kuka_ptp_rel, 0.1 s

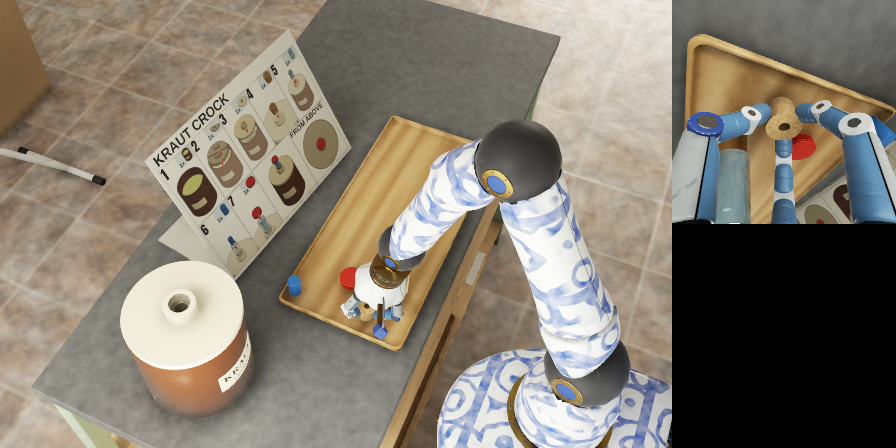R joints 16 24 2 136 -5 5 -2, 425 -91 887, 24 -6 -97, 96 -11 25, 26, tips 0 -22 146, 18 10 146, -18 10 145. Torso joints 570. Base. Camera 154 560 2068, 27 -54 -80, -90 -43 -2

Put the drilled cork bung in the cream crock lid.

PTP_REL {A1 0.02, A2 -0.10, A3 0.03, A4 0.03, A5 0.01, A6 0.07, A7 -0.01}
GRIP(23.6)
